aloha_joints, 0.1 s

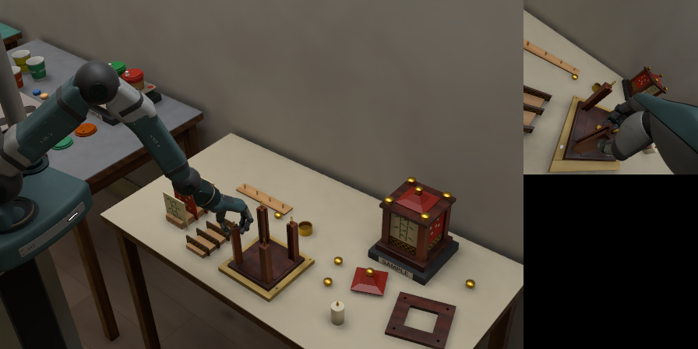R joints -49 48 112 -16 -5, 408 424 151, 3 -4 -100, 60 80 -1, 20, tips 15 30 124, 24 65 126, 6 65 125. Torso joints 753. Base. Camera 1317 -664 1361, -48 65 -59, 83 55 -7
[-0.860, 0.829, 1.948, -0.275, -0.079, 0.21, 0.015, 0.030, 0.124, 0.024, 0.065, 0.126, 0.006, 0.065, 0.125, 0.753, 0.000, 0.000, 0.000]

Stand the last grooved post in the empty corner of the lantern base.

[-0.844, 0.831, 1.953, -0.274, 0.147, 0.17, 0.015, 0.032, 0.124, 0.023, 0.065, 0.125, 0.006, 0.064, 0.125, 0.753, 0.000, 0.000, 0.000]
